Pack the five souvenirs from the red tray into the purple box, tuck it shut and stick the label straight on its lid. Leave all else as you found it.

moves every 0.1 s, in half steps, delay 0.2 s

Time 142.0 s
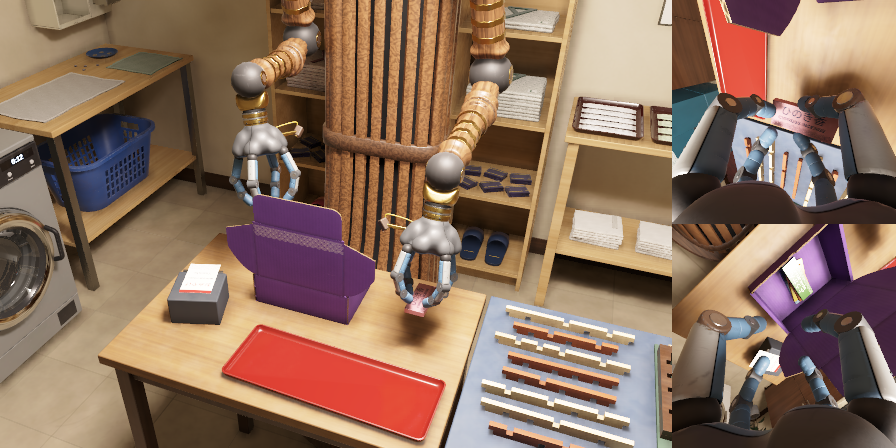C533 R456695585514594469479472406075t500453679i547500679m500547679r453500679e473635706 L544722524483592464454525585048t500540678i529500674m500472673r462496678e598637643

R446496453492464502500 L435496582500502500500
R445500446492464502500 L419500567500502498500e500496510
R447502445492464502500 L411502554498502498500e489504494
R454502450492468502500 L404504541e477512484
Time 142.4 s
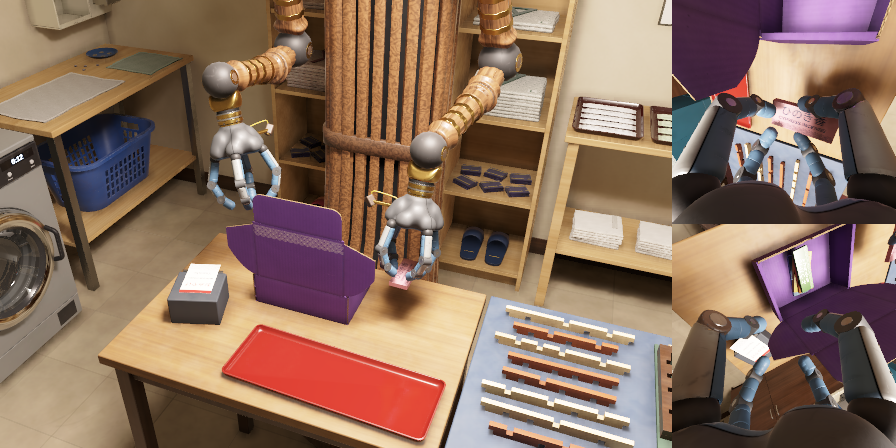C533 R445692577521593469506467406075t500453679i547500679m500547679r453500679e467639695 L535720545482592465456524586048t500540678i529500674m500472673r461497678e604633653

R461500459493474503500 L403506535498502500500
R479498478496486503500 L400506532498502498500
R495498495 L400506532
L402506531498500498500
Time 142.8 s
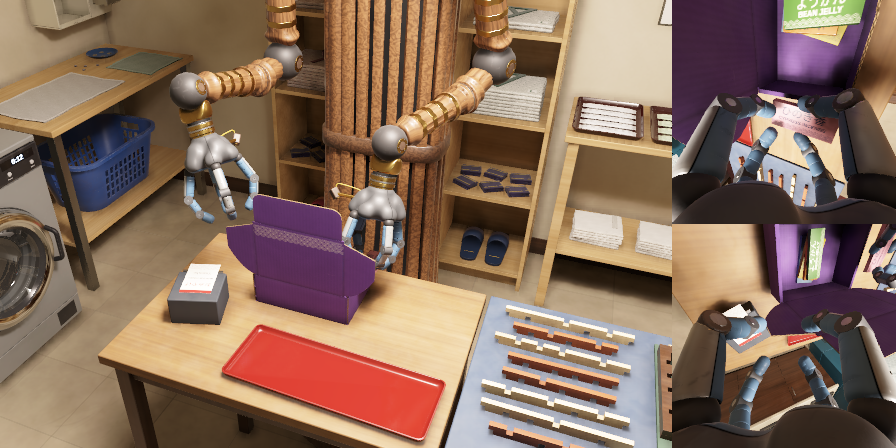C533 R435693566528591470529462412075t500453679i547500679m500547679r453500679e462642679 L514721554483591463457526586048t500540678i529500674m500472673r461497678e600635651

L404506531
L415506525498502500500r510511496
L434504519498502500500
L463502511
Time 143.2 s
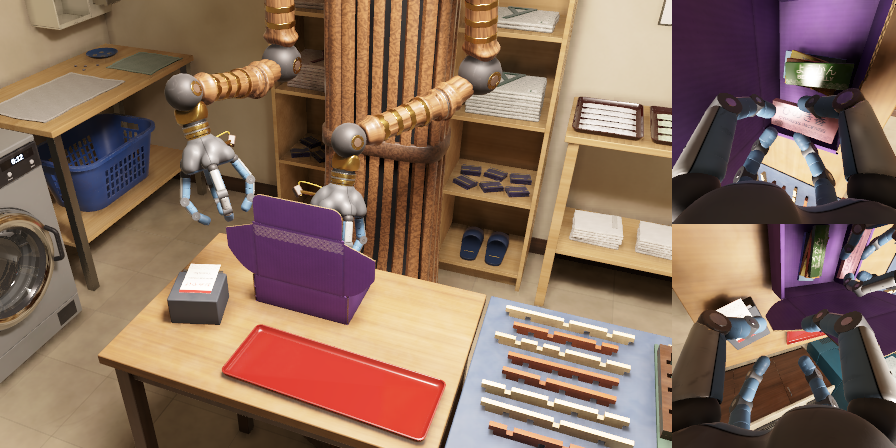C533 R434693565528591470531462413075t500453679i547500679m500547679r453500679e462642678 L492722560485591462457529586048t500540678i529500674m500472673r461497678e589639643

L487500505
hold
hold
L502498502
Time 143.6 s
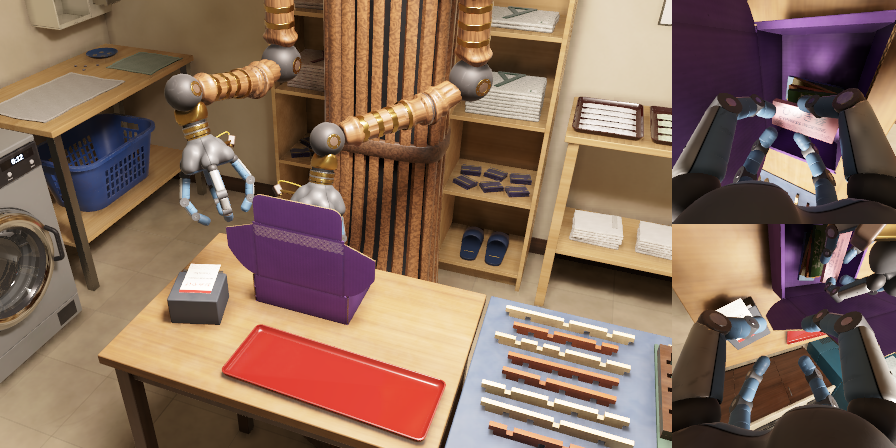C533 R434693565528591470530462413075t500453679i547500679m500547679r453500679e462642678 L482723563485591461458530586048t500540678i529500674m500472673r461497678e584640638

hold
hold
hold
hold
R504498501 L504498499
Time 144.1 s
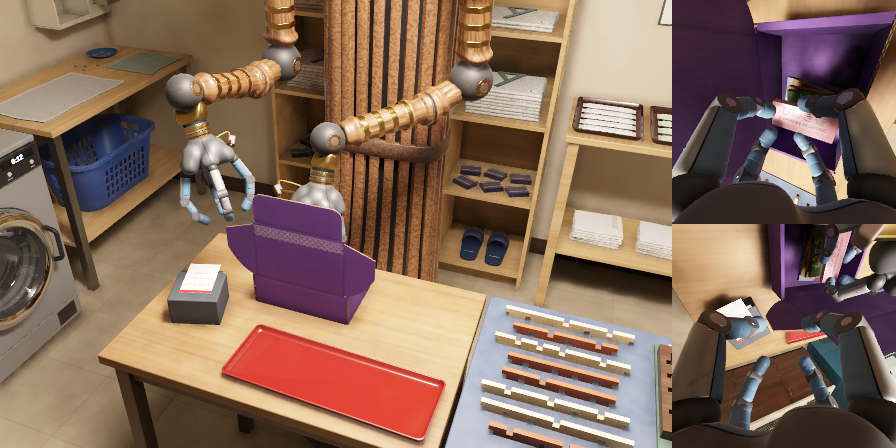C533 R434693565528591470530462413075t500453679i547500679m500547679r453500679e462642678 L482723563484591461458530586048t500540678i529500674m500472673r461497678e584640638

hold
L502498502r510510497
hold
hold
Rt500506500i494500500m500495500r505500500 L499530496
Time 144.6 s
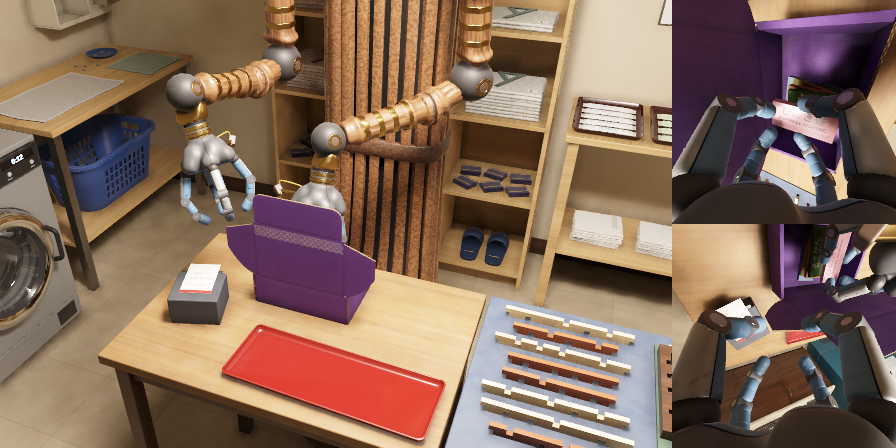C533 R434693565528591470530462413075t500453679i547500679m500547679r453500679e462642678 L483723563484591461458530586048t500540678i529500674m500472673r460497678e584640638

Rt500512500i488500500m500489500r511500500 L498558492
Rt500508500i492500500m500492500r508500500 L499556494
Rt500504499i494500498m500495499r506500499 L502540500
Rt500502500i498500500m500499500r501500500 L503520504
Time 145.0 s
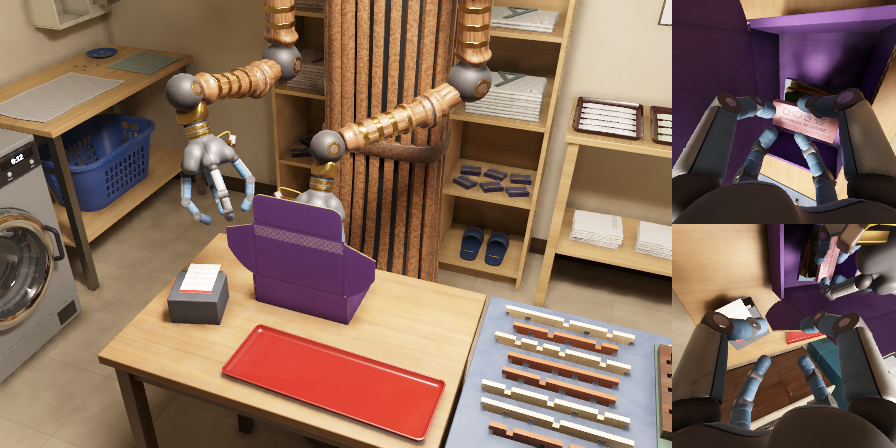C533 R434693565528591470530462413060t500461679i540500679m500541679r459500679e462642678 L482731561484591461458530586048t500540678i529500674m500472673r460498679e582641636

R502498502t500502499i498500499m500498499r502500499
Rt500506498i493500498m500493498r507500498 L502500502
Rt500501500i499500500m500499500r501500500
Ri499500500 Lt500493497r509504497
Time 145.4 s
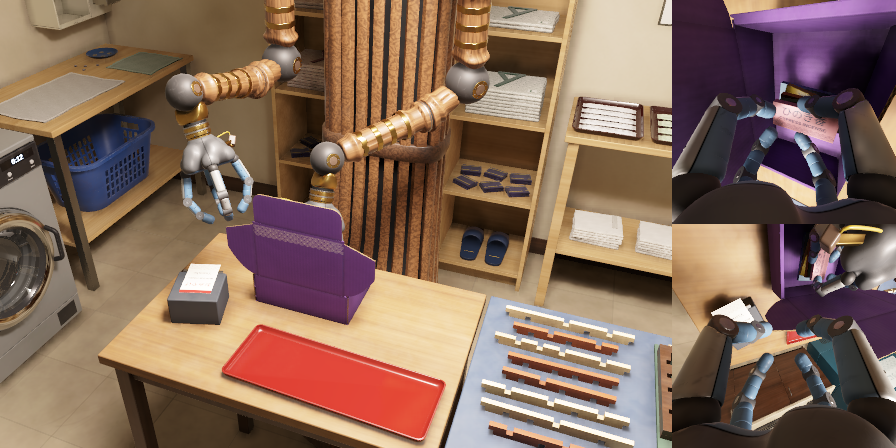C533 R434693565528591470530462413055t500464679i537500679m500538678r462500678e462642678 L482735562484591461458530586048t500540678i529500674m500472673r459498679e582641635

Ri502500502m500502502r498500502 L502498502t500498499r503502499
Rt500502499i498500499m500498499r502500499 L502496502t500501500i501500500m500499500r499500500
Rt500506498i492500497m500491497r509500497 L502494502t500502500i502500500m500498500
Rt500500501i501500500m500499500r501500500 L500494502t500502500i503500500m500497500r498501500
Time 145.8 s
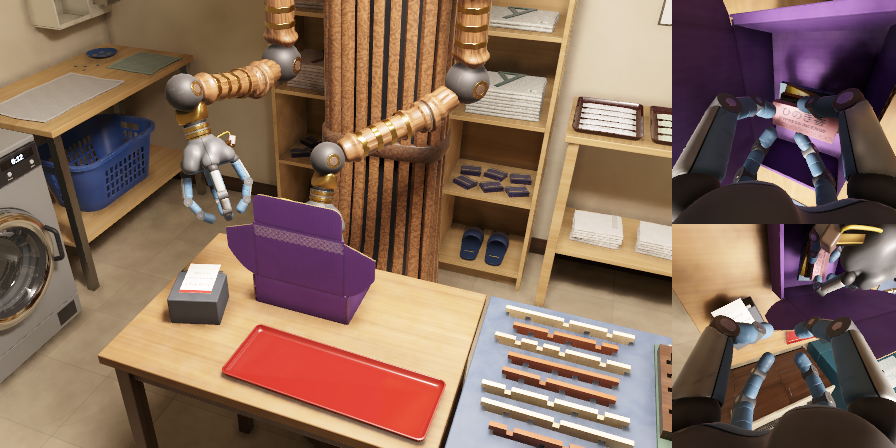C533 R434693565528591470530462413052t500465679i535500679m500537679r464500679e462642678 L482735562484591461458529586048t500540678i529500674m500472673r459496679e582641636

Rt500498501 L500494502t500502500i503500500m500497500r498501500
Ri505500502 L502490502t500506500i509500502m500491502r494502500
Rm500502501 L507464505500504500500t500510501i514500504m500484504r491503500
L514438508500508498500t500507501i515500504m500484504r494502500
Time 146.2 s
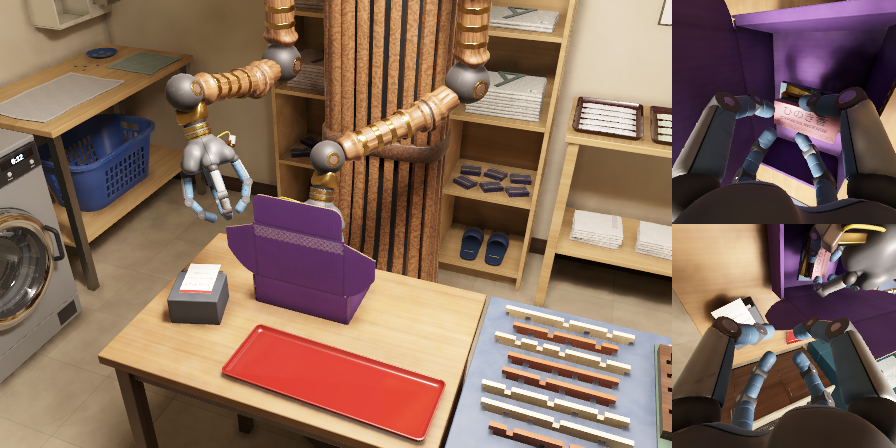C533 R434693565528591470530462413048t500466679i534500678m500534678r466500678e462642678 L482734562484591461458530586054t500543678i532500674m500470673r456497679e582641636

L532432506499518496500t500503501i512500503m500487503e539492523
L547438499499528496500
L554446496499534496500i504500501m500496501r500501500
L556452495499536496500
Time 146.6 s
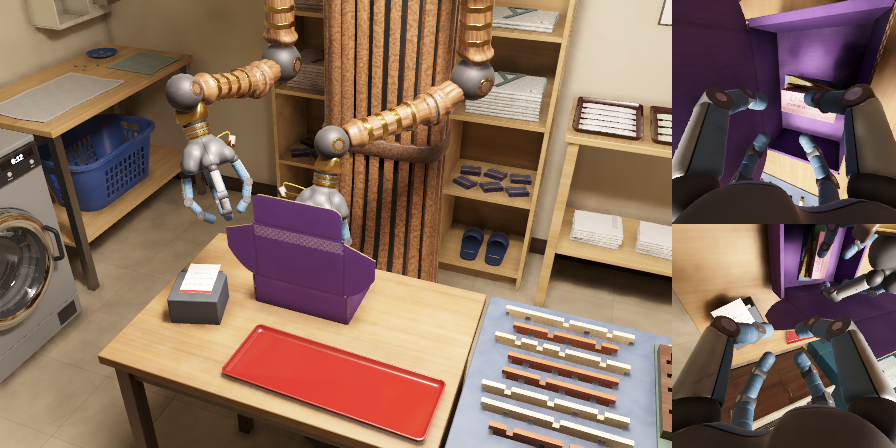C533 R434693565528591470530462413050t500465679i535500678m500535679r466500678e462642678 L485723562483591462465530589078t500551679i546500678m500454677r450499679e587640640

L554454496499538494500
L554456494499536494500m500499501
L551456492499536494500
L551456492499536494500
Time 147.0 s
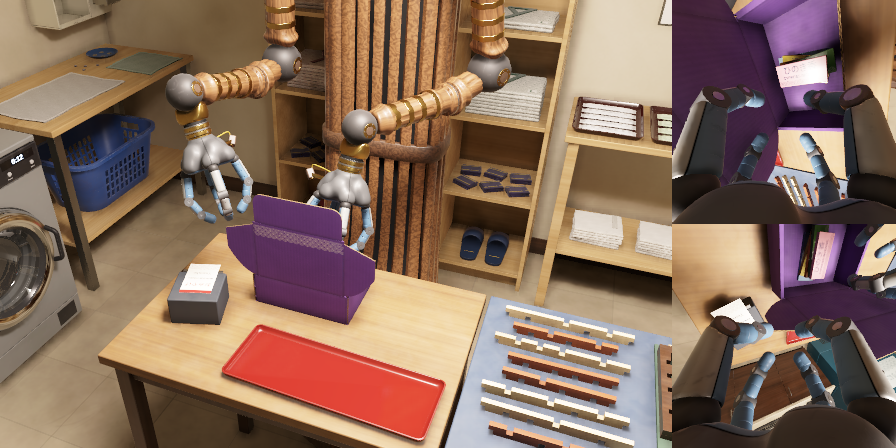C533 R434693565528591470530462413050t500465679i535500678m500535679r466500678e462642678 L497712562476591467491531594081t500551679i550500679m500450678r450500679e598637645

L549458490499536496500
L546462487499536496500
L542466484499536496500
L537468479499534496500e520498480
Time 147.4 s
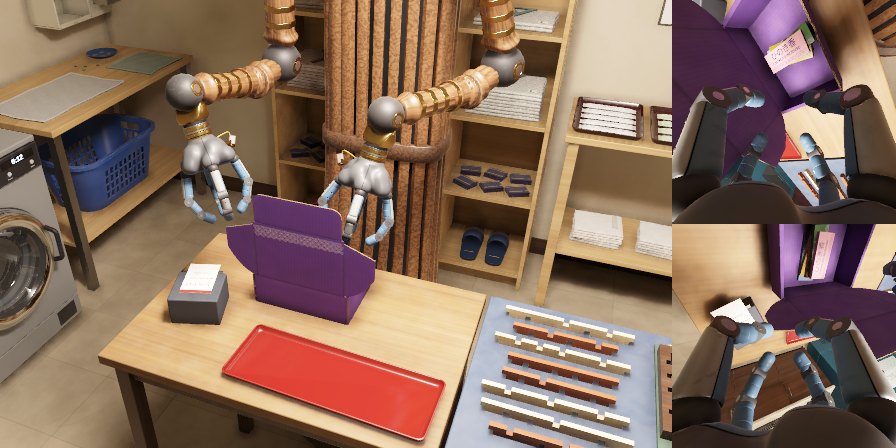C533 R434693565528591470530462413050t500465679i535500678m500535679r466500678e462642678 L509702559470592475521532592082t500551679i550500679m500449679r450500679e607634647

L532470475497536496500
L529474470497536496500
L524480465498534498500
L519486460496536501500
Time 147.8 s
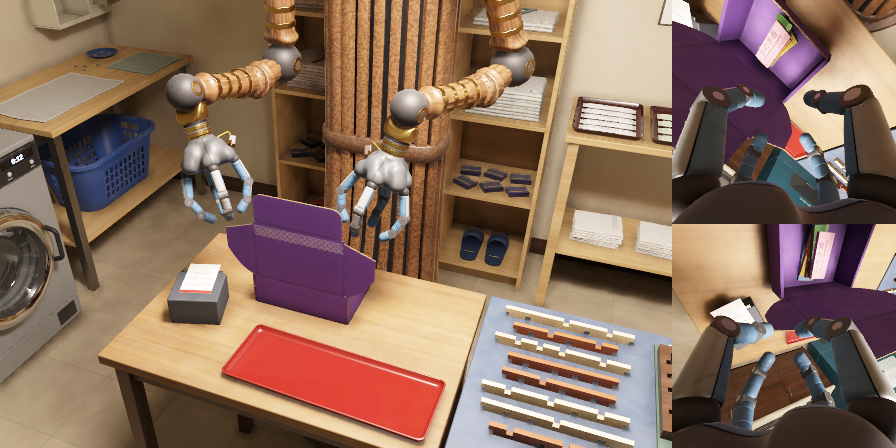C533 R434693565528591470530462413050t500465679i535500678m500535679r466500678e462642678 L515696555467593482544532584082t500551679i550500679m500449679r450500679e611633643

L511490453496536501500
L507494450496536501500
L502498447494534501500
L499500445494534501500
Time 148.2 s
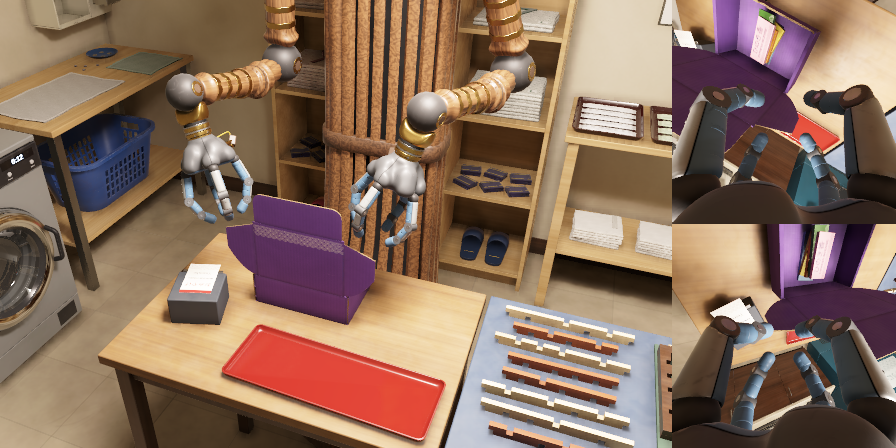C533 R434693565528591470530462413050t500465679i535500678m500535679r466500678e462642678 L519693546463592489565534568082t500551679i550500679m500449679r450500679e608635637

L501498451496532501500
L500498459496526501500
L501498475496514501500
hold
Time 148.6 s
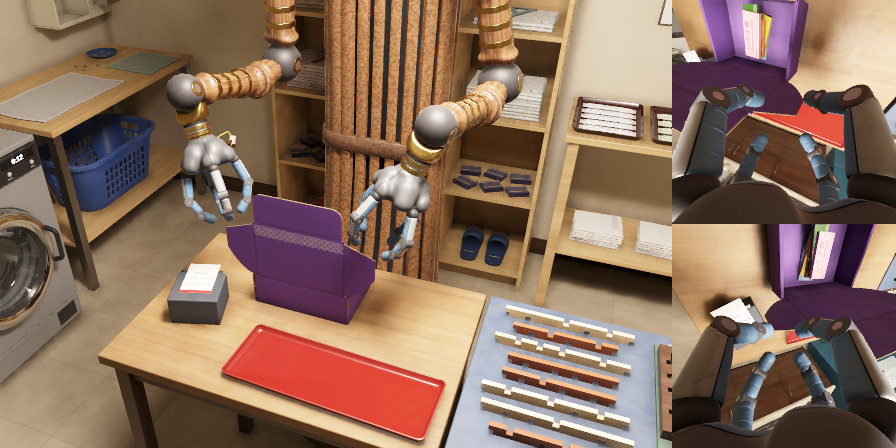C533 R434693565528591470530462412050t500465679i535500678m500535679r466500678e462642678 L519692535460592496580537548082t500551679i550500679m500449679r450500679e599639627

hold
L501498504500500500500
hold
L500500500
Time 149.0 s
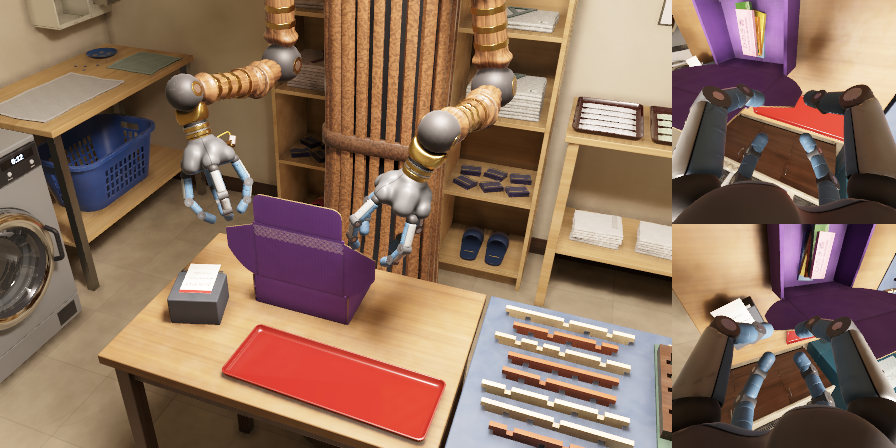C533 R434693565528591470530462413050t500465679i535500678m500535679r466500678e462642678 L520692531459591498582538542082t500551679i550500679m500449679r450500679e596640625

hold
R500500500 L500498500 B499500500
R500500498 L498498498 B498500500
R497498494 L497498494 B496500500
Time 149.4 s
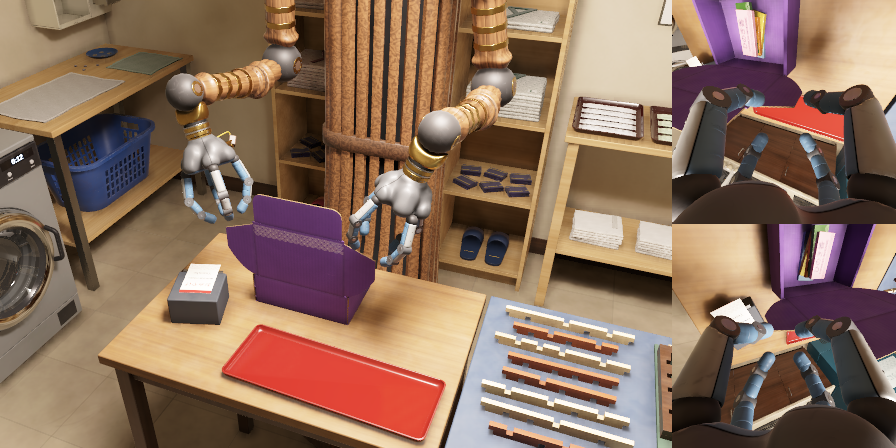C533 R434693565528591470530462413050t500465679i535500678m500535679r466500678e462642678 L520692531459591498582538542082t500551679i550500679m500449679r450500679e595640625

R496498491 L497498493 B494500500
R494498489 L496498489 B492500500
R493498487 L493498487 B491500500
R493498485 L493498483 B490500500
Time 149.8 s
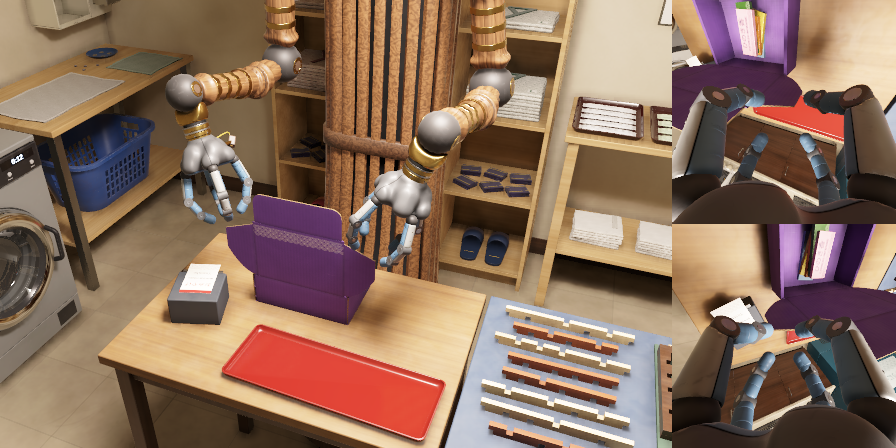C533 R434693565528591470530462413050t500465679i535500678m500535679r466500678e462642678 L519692531459591498582538542082t500551679i550500679m500449679r450500679e594640625

R492498481 L490500482 B489500500
R490500478 L490500480 B487500500
R490500478 L489498476 B486500500
R489498476 L491498475 B485500500
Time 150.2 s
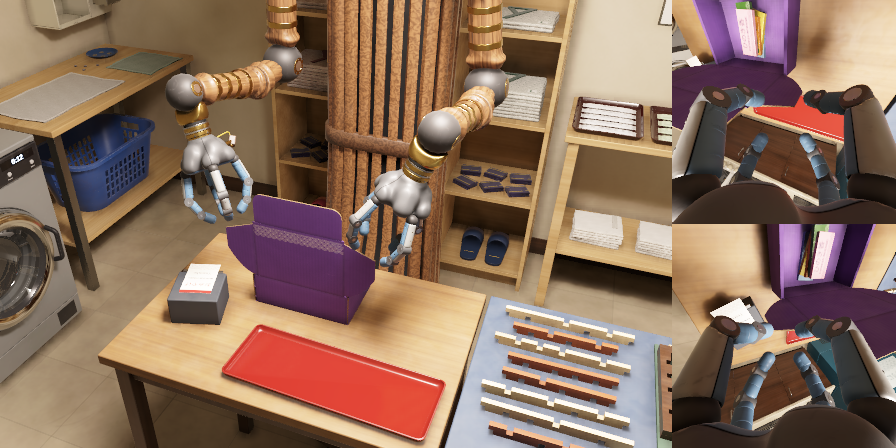C533 R434693565528591470530462413050t500465679i535500678m500535679r466500678e462642677 L519692531459591498582538542082t500551679i550500679m500449679r450500679e591641627

R489498476 L489498476 B485500500
R489498474 L489498474 B484500500
R488498472 L488498472 B484500500
R488498472 L488498472 B484500500
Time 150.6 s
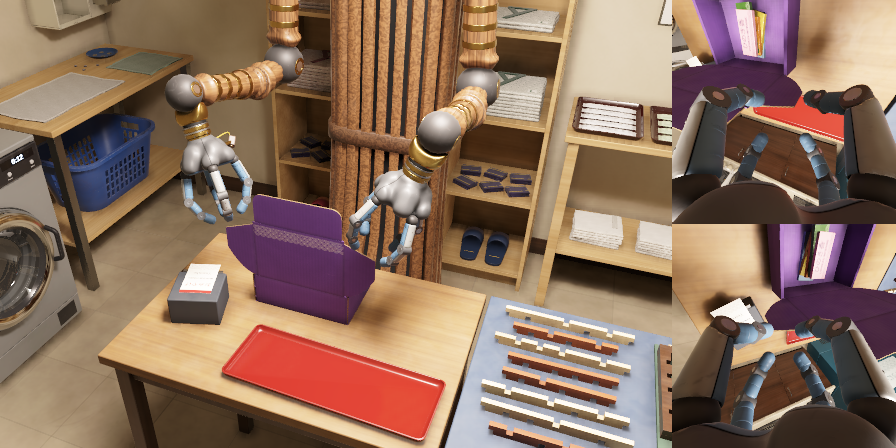C533 R434693565528591470531462413050t500465679i535500678m500535679r466500678e463642677 L519692531459591498582538542082t500551679i550500679m500449679r450500679e586642629

R489498474 L489498474 B484500500
R489498474 L489498474 B484500500
R489498474 L489498474 B484500500
R489498476 L489498476 B485500500
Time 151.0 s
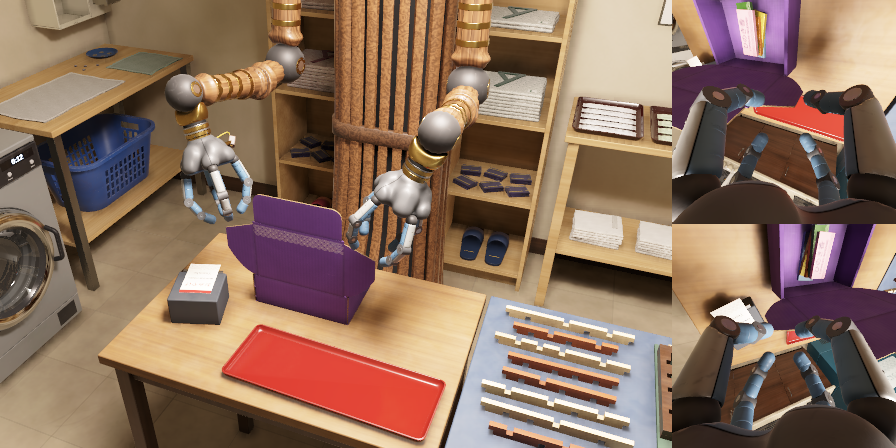C533 R434693565528591470530462412050t500465679i535500678m500535679r466500678e464642677 L519692531459591498582538542082t500551679i550500679m500449679r450500679e580642631

R489498476 L489498476 B485500500
R490498478 L490498478 B486500500
R492498479 L492500479 B487500500
R492498481 L492498481 B489500501
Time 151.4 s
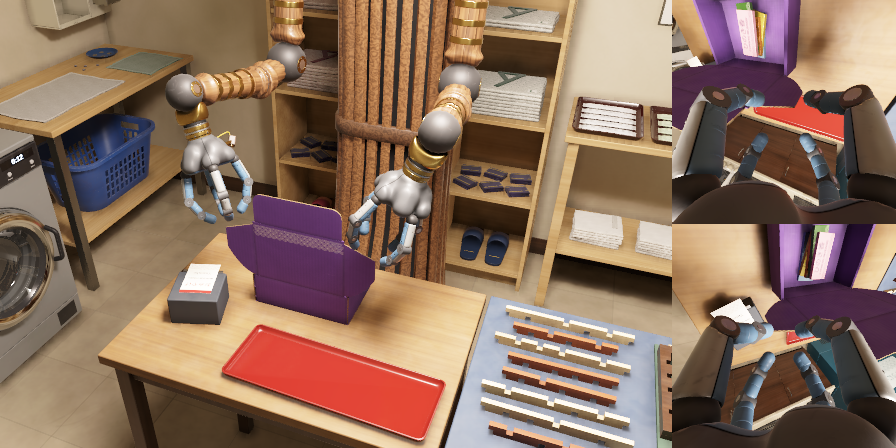C533 R434693565528591470531462413050t500465679i535500678m500535679r466500678e465641676 L519692531459591498582538542082t500551679i550500679m500449679r450500679e575641633

R493498483 L493498483 B490500501
R495498487 L495498487 B492500500
R496498491 L496500491 B493500499
R497498493 L497498493 B494500500
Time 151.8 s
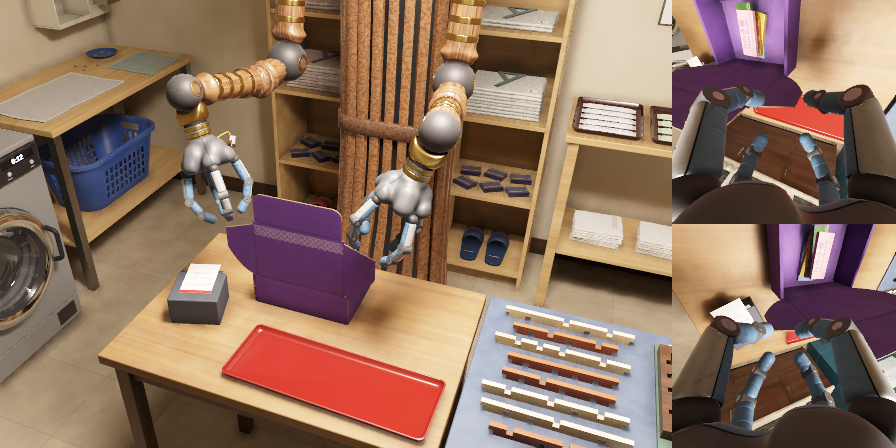C533 R434693565528591470531462413050t500465679i535500678m500535679r466500678e466640676 L520692531459591498582538542082t500551679i550500679m500449679r450500679e572640634

R497498494 L499498494 B496500500
R500498498 L500498498
hold
hold
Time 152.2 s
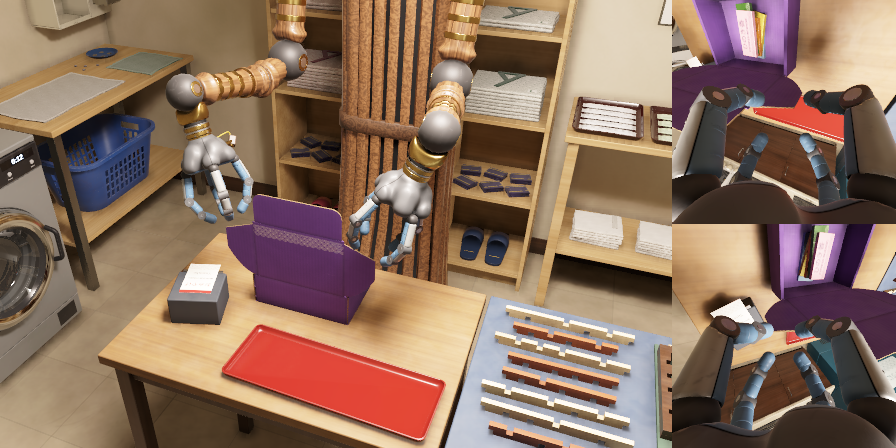C533 R434693565528591470531462413050t500465679i535500678m500535679r466500678e466640676 L520692531459591498582538542082t500551679i550500679m500449679r450500679e571640634

hold
hold
hold
R511514502t500504500i496500500m500496500r503500500 L495514505t500495500i496500501m500505500r505500500
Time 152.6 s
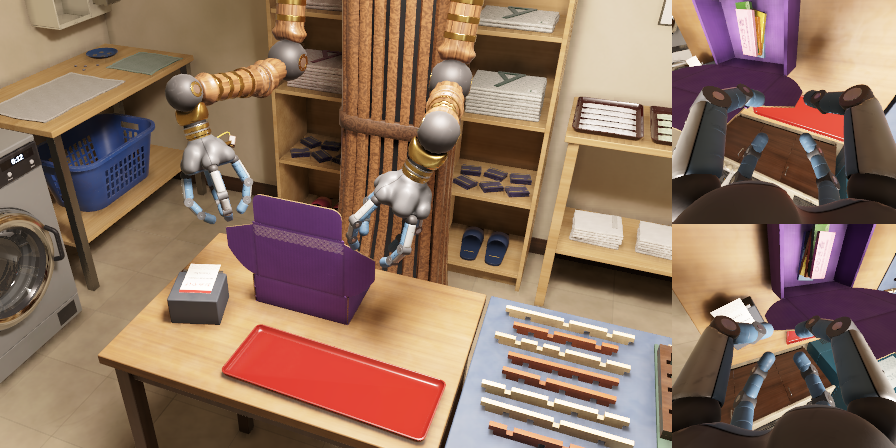C533 R434693565528591470530462413050t500465679i535500678m500535679r466500678e466640676 L519693531459591498582538542082t500551679i550500679m500449679r450500679e571640634

R516530499r504500500 L487532509t500494500m500506500
R518538497t500504500i496500500m500495500 L485540509t500494500i495500500m500506500r505500500
R518536497t500504500i496500500m500495500r504500500 L485538509t500494500i494500500m500506500r506500500
R518534497t500504500i496500500m500495500r504500500 L487534509t500494500i494500500m500506500r505500500
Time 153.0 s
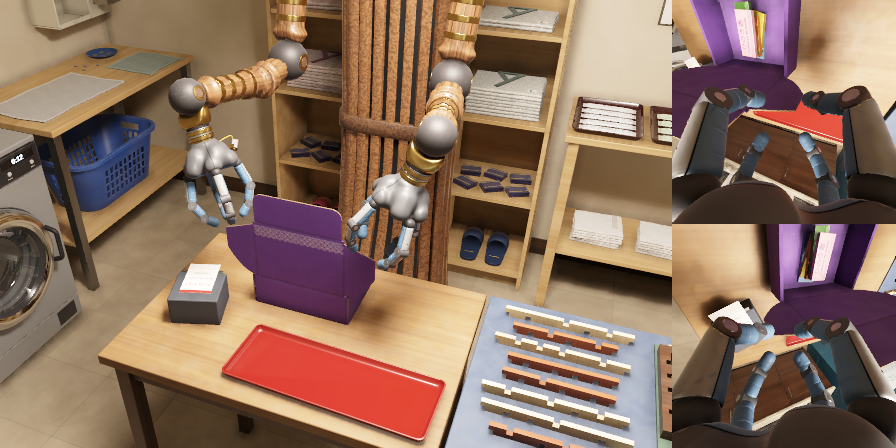C533 R436696565528591470530462413045t500468679i533500679m500533679r467500679e466640677 L518696532459591498583538542075t500547679i548500679m500453679r453500679e571640635

R514528497t500504500i496500500m500495500r504500500 L489528508t500494500i494500500m500506500r505500500
R508516500t500504500i496500500m500495500r504500500 L495516505t500494500i494500500m500506500r506500500
Rt500504500i496500500m500495500r504500500 Lt500494500i494500500m500506500r505500500
Rt500504500i495500500m500495500r504500500 Lt500494500i494500500m500506500r506500500
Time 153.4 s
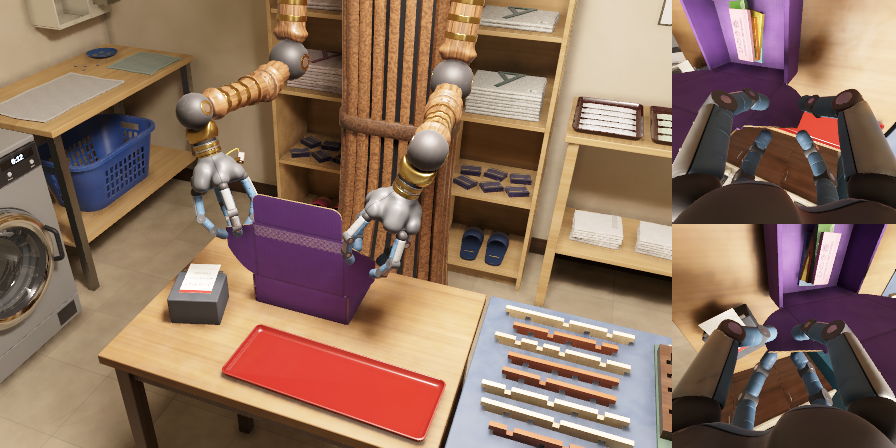C533 R439704564528591471531462412034t500473679i528500679m500527679r472500679e467640678 L515704533459591498583538542059t500539679i540500679m500460679r459500679e572640636

Rt500504500i495500500m500495500r505500500 Lt500494500i494500500m500506500r506500500
Rt500504500i495500500m500495500r505500500 Lt500494500i494500500m500506500r506500500
Rt500504500i495500500m500495500r505500500 Lt500494500i494500500m500506500r506500500
Rt500505500i495500500m500494500r505500500 Lt500494500i494500500m500506500r506500500
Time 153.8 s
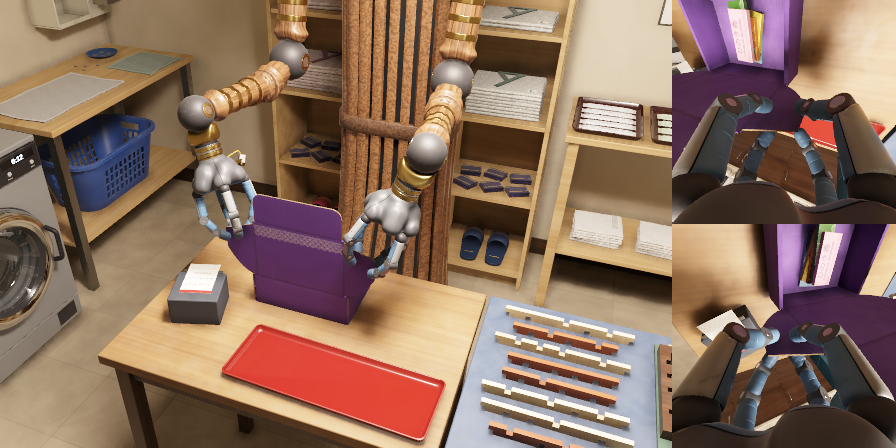C533 R439705564528591470531462413023t500478679i523500679m500521679r477500679e467640678 L515705533459591498582538542045t500531679i534500679m500467679r466500679e572640636

Rt500505500i495500500m500494500r505500500 Lt500494499i493500499m500506499r506500499
Rt500505500i495500500m500494500r505500500 L500498502t500494499i493500499m500506499r506500499
Rt500505500i495500500m500493499r505500500 Lt500495500i494500500m500506500r506500500
Rt500505500i494500500m500498499r505500500 Lt500496500i495500500m500505500
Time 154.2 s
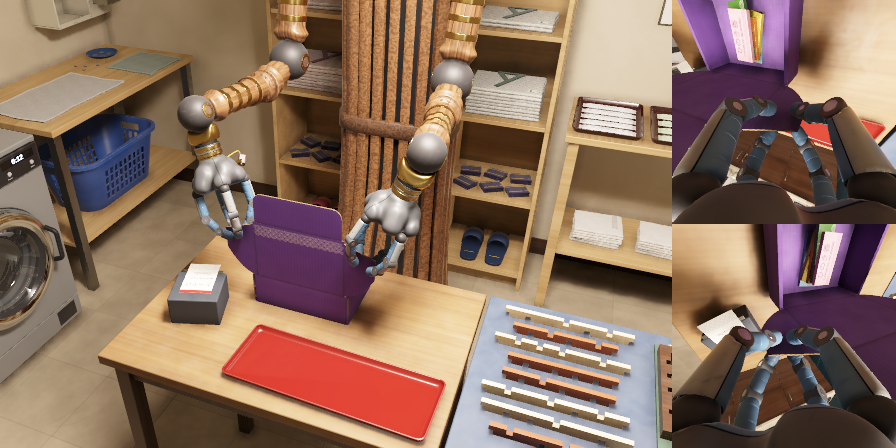C533 R439705564528591470531462413013t500483679i518500679m500516680r482500679e467640678 L515705533459591498582538542032t500525679i528500679m500473679r472500679e572640636

Rt500499500i494500500r506500500 Lt500496500i495500500m500505500r505500500
Rt500503498i495500497m500493496r505500497 Lt500495500i494500500m500506500r506500500
Rt500507495i490500493m501485492r511499493 Lt500495500i494500500m500506500r506500500
Rt500513493i484501489m501479489r516499489 Lt500495500i494500500m500506500r505500500
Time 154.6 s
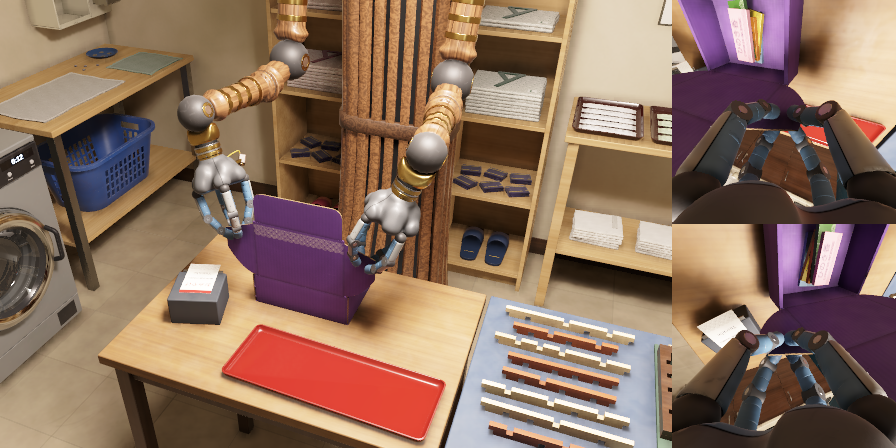C533 R439705564528591470530462413008t500486680i514500680m499514680r486501680e467640678 L515705533459591498582538542020t500519679i521500679m500479679r477500679e572640636

Rt500513493i483501489m501480489r517499489 Lt500495500i494500499m500506499r506500499
Ri484502490 Lt500495500i494500500m500506500r506500500
Lt500500499i496500499m500501499r506500499
Lt500495497i493500496m500508495r506500496
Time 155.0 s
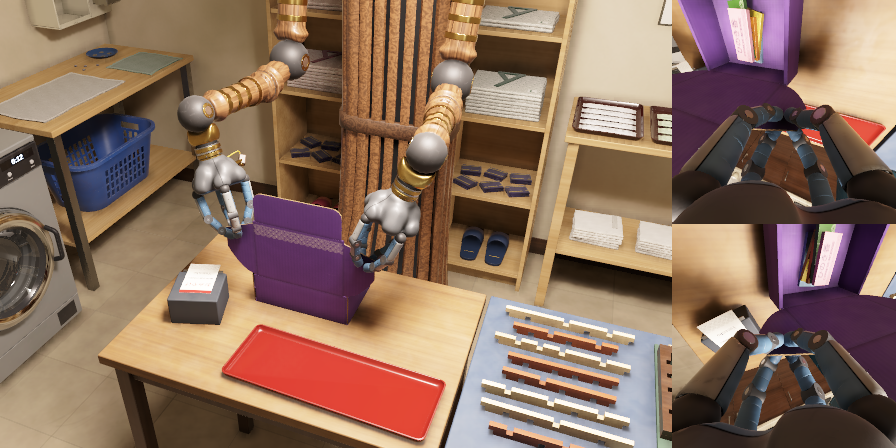C533 R439705564528591470530462412004t500487678i512499678m499511679r488500678e467640678 L515705533459591498582538542009t500514679i515500680m500485680r484500679e572640636

R500496502500502500500 L501500504500498500500t500491494i487500491m501515491r512501491
R503496507502514500500 L502498508502488500500t500487492i482499488m501519488r517501488
R509498513504526497500 L505498513504476499500t500488493m501518489r516501490
R511498516506532497500 L506498519506468499500m501517490
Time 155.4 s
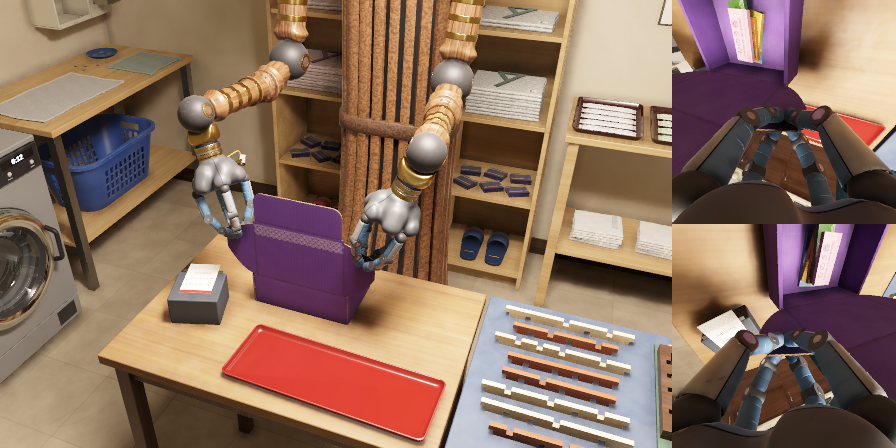C533 R439705564528591470530463412004t500488678i512499678m499511679r488500678e467640678 L515705533459591498582538543006t500512679i512500679m499487679r486499678e572640636

R512498518506536497500 L504496520508464498500i484499490
R513498516505536495500 L502498520508462498500r515502491
R515500513505536493500 L500500520508462500500
R515500513505536493500i484504490m501483489r517498489 L498498519508464500500
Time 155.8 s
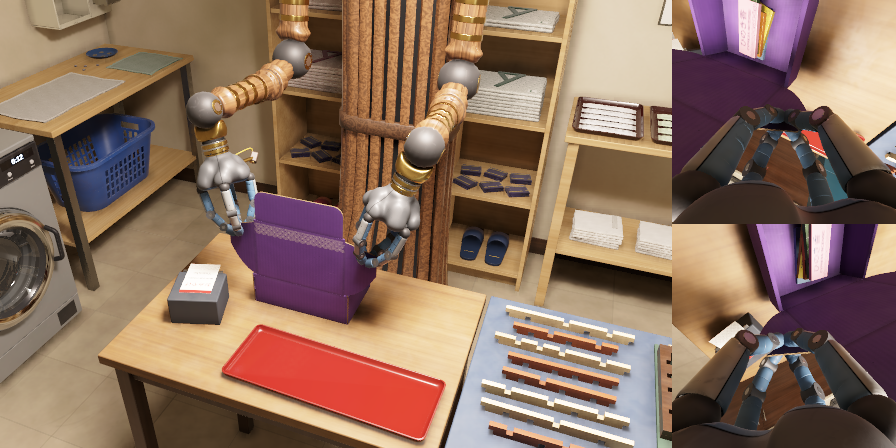C533 R441704566522592468508466406003t500488678i512499678m500511679r488501678e469641684 L515704536461592493571534561003t500511678i512501678m500488678r487499678e577641640

R517498513505536493500 L496498519509464502500i484497490m501515491r516503491
R518498511505538493500 L494498520509464502500
R520498510505538493500 L494498520507464503500m502515491
R520498508504536491500 L494498520507464503500i484497490
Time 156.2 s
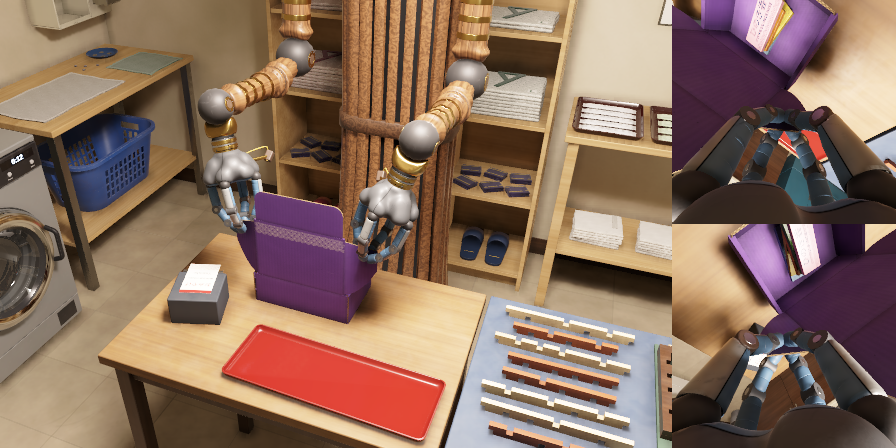C533 R443704569518592466481470407002t500488678i512498678m499510679r487500678e471642689 L516705540464593488551530581003t500511678i512501678m499489678r487499678e583642644

R520498506502536491500i484505490m501483490 L490498520507462505500
R522500506500536492500 L489498518507462505500
R522500506500536492500 L489498518507464505500
R521498504500536492500 L487498517507464507500
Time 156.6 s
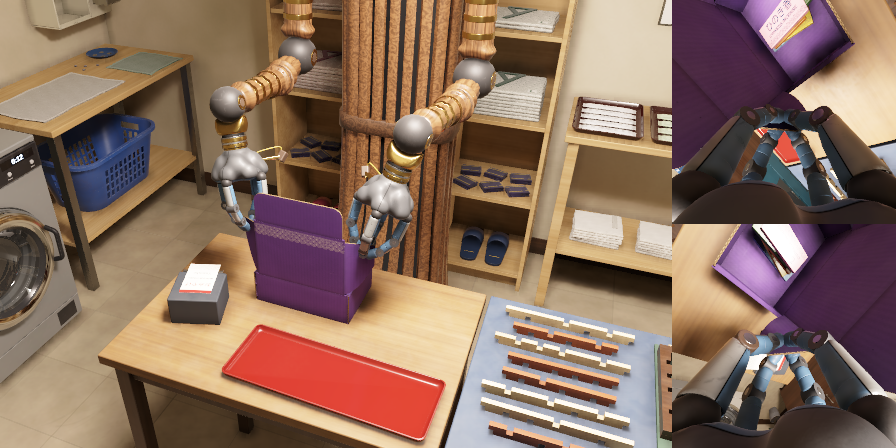C533 R446704571513593465453475415003t500488678i512499678m499510679r487500678e472642694 L514704543466593483525526593003t500511678i511501678m499489678r487499678e588642646

R521498502500536492500 L487498517505464507500
R522498500500536490500 L487498515505464507500t500488493i484497490m503515491r515504491
R522498500498536490500 L485498515505464507500
R522500500497536493500 L485498515503464507500
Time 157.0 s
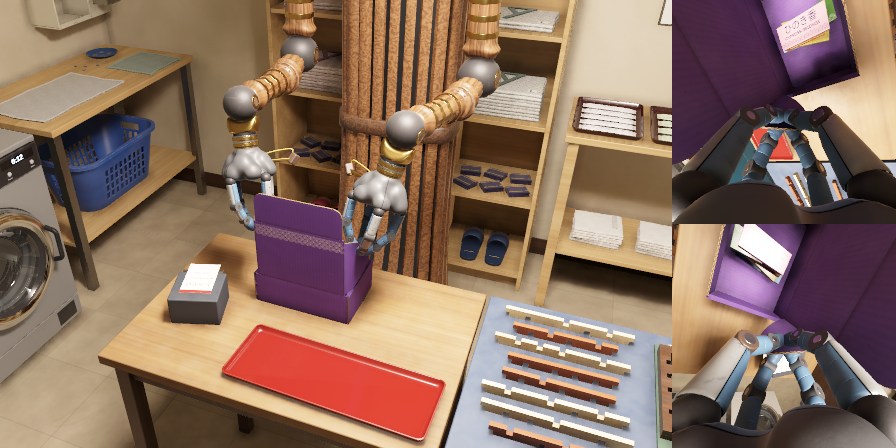C533 R450705571508592463430479431003t500488678i512499678m499511679r487500678e473642698 L512705546468592479497521598003t500511678i511501678m499489678r487500678e592642649

R523500502495536493500 L487500515502464510500
R524502506491534494500 L487502519496466513500e530498508
R524506510485532495500i484505490m502483490r517497490 L490506522491468514500
R524512520475522499500 L498512529481478518500
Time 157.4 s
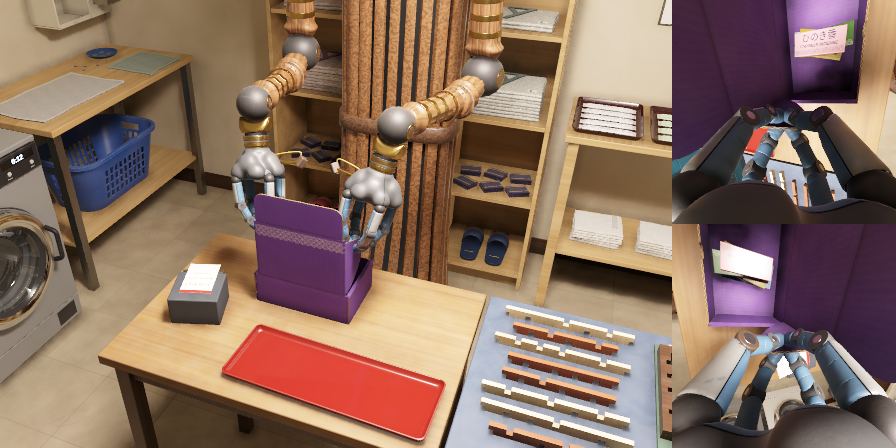C533 R455705571502591459411483457003t500488678i512499678m499511679r488500678e475642704 L509705549470591472466517592003t500511678i512501678m499489678r487500678e597642651

R522520528466512505500 L507520533473488519500t500487492i484496490
R519526535463504507500 L512524538469496520500m504514492r515505491
R517528535461496510500 L513528536467504521500
R513532534462490514500 L514530532465510517500
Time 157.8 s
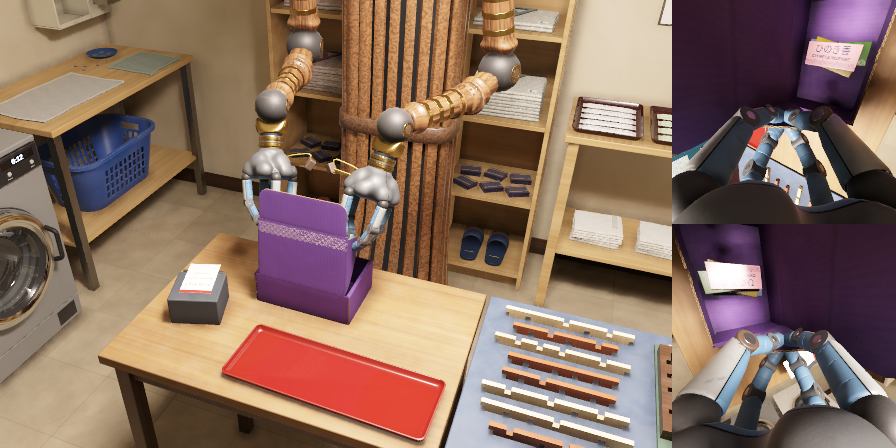C533 R458707574495584445406477474003t500488678i512499678m499511679r487501678e477641716 L509707554466583457451523584003t500511678i512501678m499489678r487499678e608640656

R508534531466486515500 L516532528466514513500
R505530527470484514500i484506490m503483490r517496490 L512528522469518510500
R502526522476484513500 L512522518475518509500
R501516514485488507500 L507514513485512505500i484495490m506514491r515506491
